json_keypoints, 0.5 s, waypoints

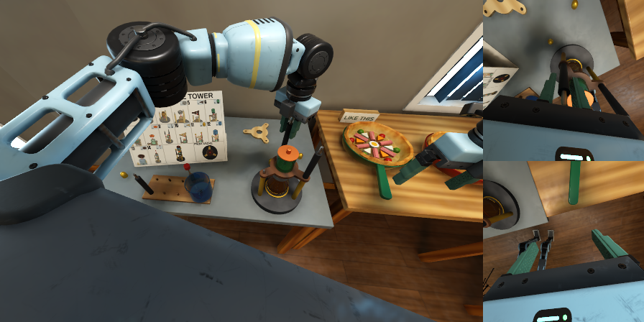R 483 -300 1042, 0 0 -100, 24 -97 0, 104. L 576 23 1015, 0 0 -100, -52 -85 0, 28. Base. Head 20 52. Camera 160 26 1356, 58 21 -78, 34 -94 0
{"right": {"points": [483.4, -300.4, 1161.9, 468.5, -240.0, 1042.0, 498.0, -360.5, 1041.9]}, "left": {"points": [576.4, 23.7, 1134.5, 563.8, 2.6, 1014.6, 588.7, 43.7, 1014.4]}, "base": [0.0, 0.0, 0.000], "head": [0.352, 0.901]}

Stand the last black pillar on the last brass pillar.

{"right": {"points": [483.3, -300.5, 1161.9, 468.5, -240.0, 1042.0, 498.0, -360.5, 1041.8]}, "left": {"points": [575.4, 27.7, 1204.5, 562.7, 6.6, 1084.6, 587.6, 47.6, 1084.4]}, "base": [-0.1, 0.0, 0.000]}
